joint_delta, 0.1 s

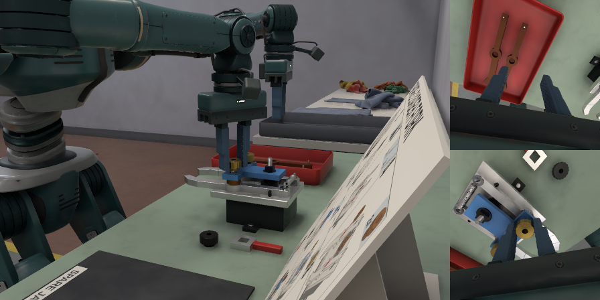R joints 89 21 -93 92 -91 86 -75, 464 -45 107, 0 0 -100, -57 -82 0, 27. L joints 95 52 -93 103 -87 91 -121, 460 242 152, 0 0 -100, 14 -99 0, 51. Torso joints 427. Base. Camera 727 -672 294, -40 89 -24, 91 40 -2

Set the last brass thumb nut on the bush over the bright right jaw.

R496500503500496501800490 L500500500499500500500500 B500500500
